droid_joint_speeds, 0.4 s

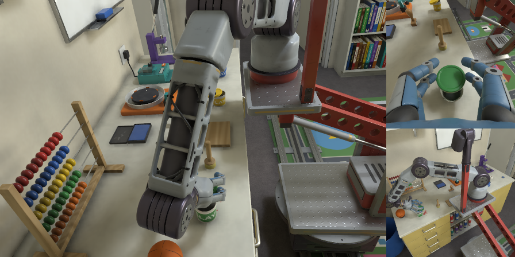R joints -68 68 71 -9 96 -97, 496 436 104, -16 -80 -58, -98 19 0, 42, tips 18 -29 147, 18 29 147, -18 38 148, -18 -38 148. Torso joints 421. Base. Camera 412 929 633, 15 -80 -58, -99 -10 -12

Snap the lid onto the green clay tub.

[-0.01, 0.25, -0.39, -0.03, 0.42, -0.03, 0.67, 0.000, 0.000, 0.000, 0.000, 0.000, 0.000, 0.000, -0.018, -0.008, 0.000, 0.019, -0.006, 0.000, 0.000, 0.000, 0.000]
